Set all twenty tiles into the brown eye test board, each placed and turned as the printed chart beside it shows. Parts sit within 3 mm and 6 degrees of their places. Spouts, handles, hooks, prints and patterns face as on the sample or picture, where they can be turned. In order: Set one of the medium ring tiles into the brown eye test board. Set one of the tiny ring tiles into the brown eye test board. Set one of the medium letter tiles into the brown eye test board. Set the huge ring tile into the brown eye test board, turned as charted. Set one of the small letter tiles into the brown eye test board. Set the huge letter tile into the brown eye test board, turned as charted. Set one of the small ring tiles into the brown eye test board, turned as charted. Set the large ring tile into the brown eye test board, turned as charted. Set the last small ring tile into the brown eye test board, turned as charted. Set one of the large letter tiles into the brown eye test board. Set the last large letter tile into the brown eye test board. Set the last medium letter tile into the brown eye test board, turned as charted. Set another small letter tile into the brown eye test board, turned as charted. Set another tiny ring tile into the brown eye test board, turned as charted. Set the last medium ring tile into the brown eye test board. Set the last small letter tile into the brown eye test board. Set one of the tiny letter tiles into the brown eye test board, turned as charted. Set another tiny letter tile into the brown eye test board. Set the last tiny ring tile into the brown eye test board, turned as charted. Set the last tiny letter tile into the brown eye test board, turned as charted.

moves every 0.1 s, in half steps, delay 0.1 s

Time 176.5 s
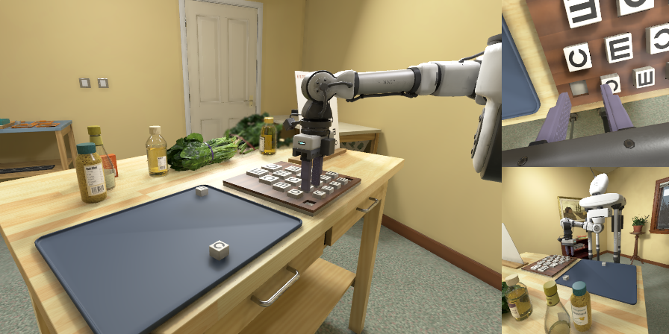C516 R534559402500600501565499576039e621494404

R407500400
R407500400498498502500
R407500400
R405500401
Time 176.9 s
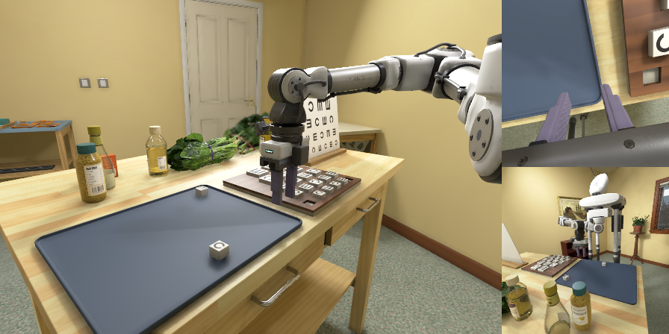C516 R515559382499600501564500577039e596491411

R408502402500500500500e352496508
R410506404
R421510415
R435512431
